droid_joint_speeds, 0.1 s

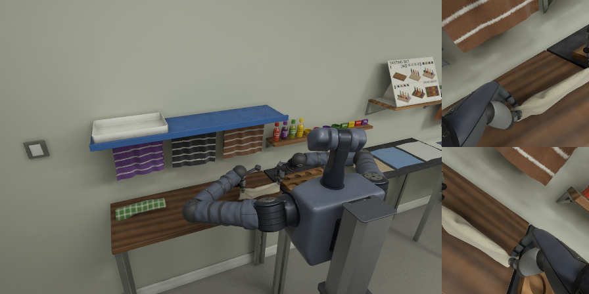R joints 81 43 -90 111 49 -67 74, 556 -108 931, -1 12 -99, 100 9 0, 0, tips 15 38 124, 17 52 124, 7 45 63, -10 43 56, -22 42 51. L joints 64 45 -70 113 46 -70 69, 550 116 932, -1 -23 -97, -100 4 0, 0, tips 16 -40 123, 17 -54 125, 7 -45 63, -10 -43 56, -22 -42 51. Torso joints 683. Base. Camera -568 616 1816, 84 -29 -45, -32 -95 -1

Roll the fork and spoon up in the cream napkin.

[0.14, 0.01, -0.05, 0.06, 0.10, -0.03, 0.03, 1.00, 0.000, 0.000, 0.000, 0.000, 0.000, 0.000, 0.000, 0.000, 0.000, 0.000, 0.000, 0.000, 0.000, 0.000, 0.000, 0.05, 0.01, 0.03, 0.07, 0.05, -0.08, 0.02, 1.00, 0.000, 0.000, 0.000, 0.000, 0.000, 0.000, 0.000, 0.000, 0.000, 0.000, 0.000, 0.000, 0.000, 0.000, 0.000, -0.006, 0.000, 0.000, 0.00]
